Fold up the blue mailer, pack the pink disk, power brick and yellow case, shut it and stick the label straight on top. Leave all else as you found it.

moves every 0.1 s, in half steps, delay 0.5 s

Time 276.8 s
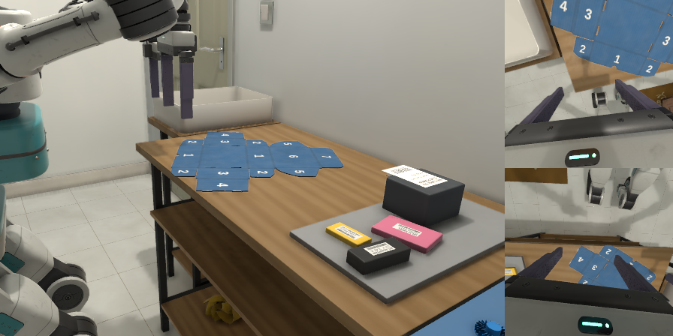C520 R459552483500600500455500589128e461497409 L433564566500600500545500411128e365505598

hold
R500494500 L500494500
R500480500e500482500 L500480500e500482500
R500464500e500464500 L500464500e500464500
R500454500e500454500 L500454500e500456500
R500454500e500456500 L500454500e500456500
R500460500e500458500 L500460500e500458500
R500476500e500470500 L500474500e500468500
R500492500
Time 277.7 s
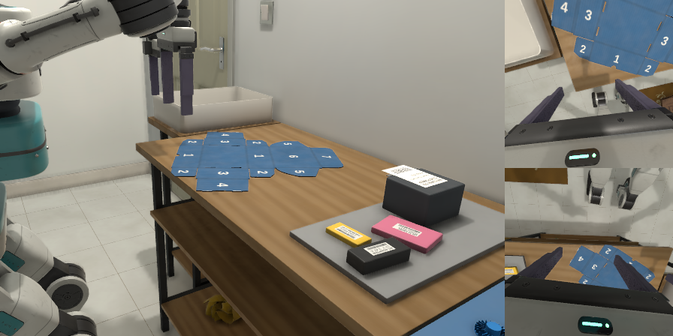C520 R459549483500600500455500589128e461495409 L433560566500600500545500411128e365504598

hold
hold
hold
R500498500
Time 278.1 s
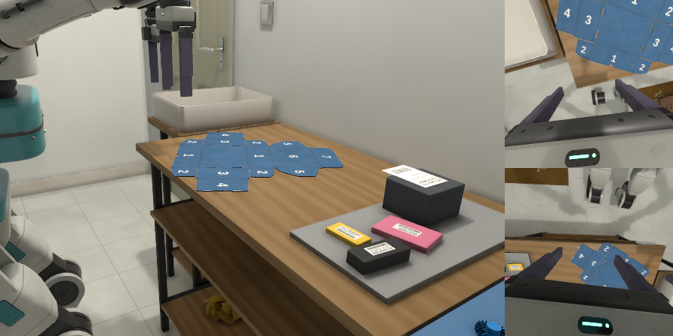C520 R459540483500600500455500589128e461485409 L432551566500600500545500411128e365494598

B500500498
B500500492
B500500481
B500500470
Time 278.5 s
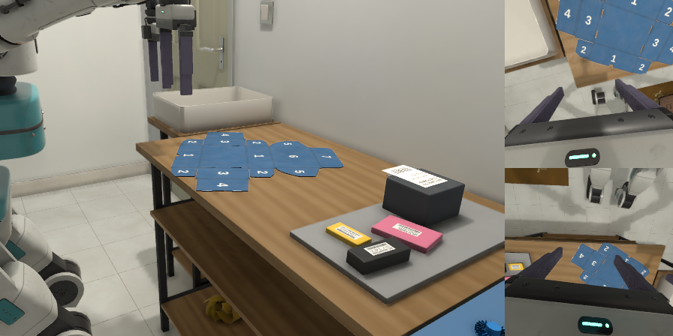C520 R459540483500600500455500589128e461484409 L433551566500600500545500411128e365492598

R501500498 L501500496 B500500459
B500500450
R501500498 B500500441
B500500434
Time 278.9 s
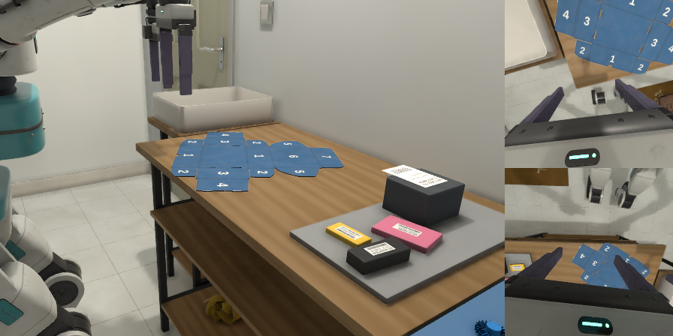C520 R459539482500600500457500590128e460484408 L434551565500600499544499410128e366492598

R499500497 L503500499 B500500429
B500500425
B500500423
B500500422
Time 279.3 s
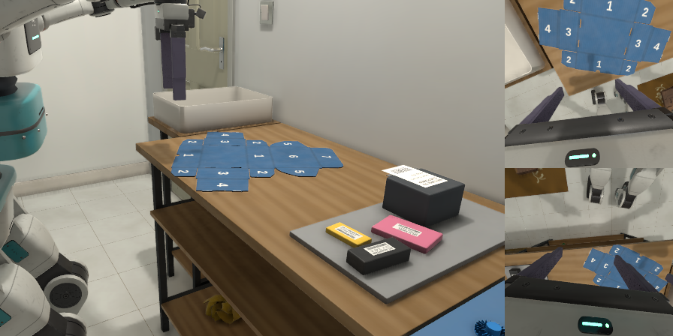C520 R460539467500600500469500595128e452484395 L446551552500600499531499405128e381492595

R500500500 B500500423
B500500426
B500500430
B500500436
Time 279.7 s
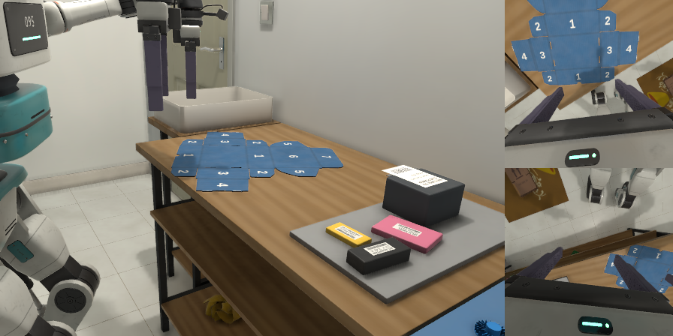C520 R457539442500600500491500600128e434484375 L462551529500600500509500400128e408492585

B500500443
L499500502 B500500452
R501500503 B500500462
B500500472
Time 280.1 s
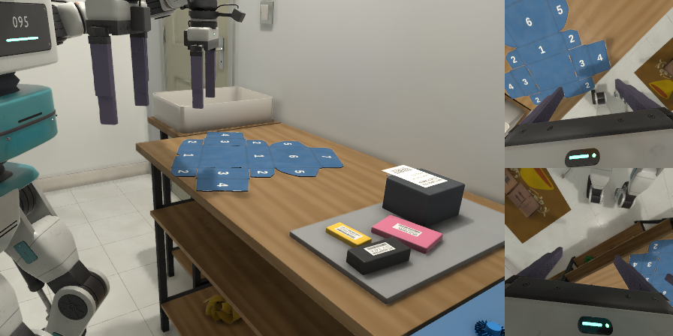C520 R448539418500600500514500599128e409484358 L473551501500600500486500401128e433492568

B500500483
L499500502 B501500494
B508500500
L501500503 B520500501
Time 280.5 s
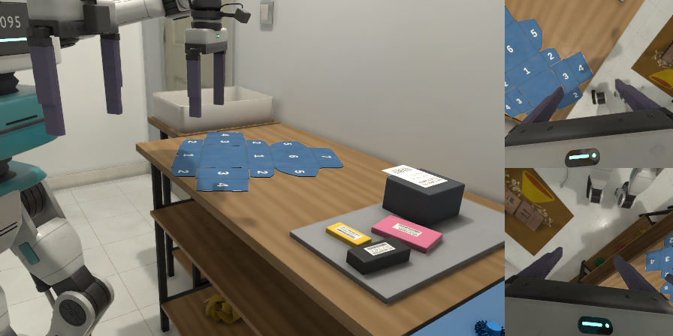C520 R438539403500600500530500595128e389484349 L477551481500600500470500405128e449492552

R504502499 B533500500
B545500499
B554500499
B559500500
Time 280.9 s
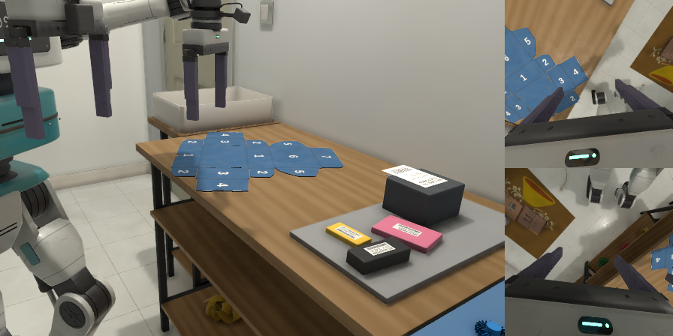C520 R435539399500600500534500594128e382484347 L477551475500600500466500406128e454492546

B561500500
B561500500
B557500500
B550500500
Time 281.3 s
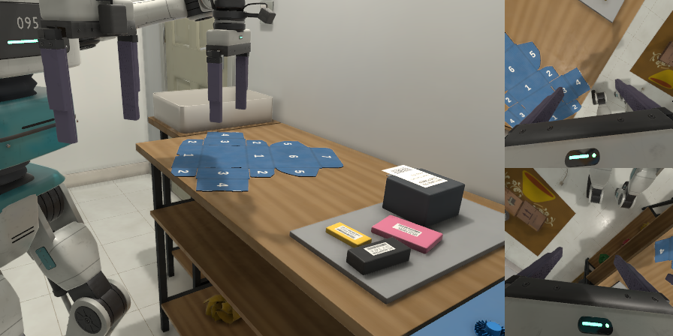C520 R450539394500600500534500594128e395484343 L492550470500600499466500406128e466492542

B540500500
B529500500
B516500500
B504500502
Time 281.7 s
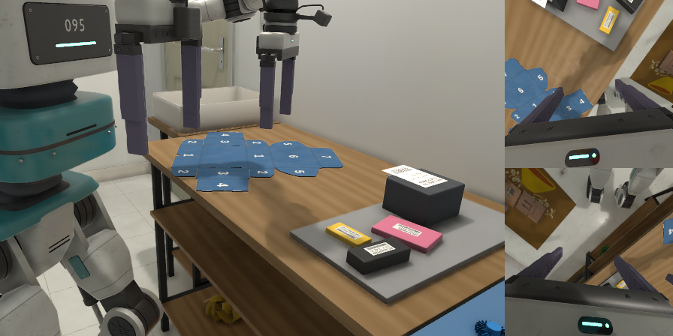C520 R476539385500600500534500594128e420484334 L518551461500600500466500406128e491492533

B499500509
B499500520
R502500501 B500500531
R504500501 L501502503 B500500542
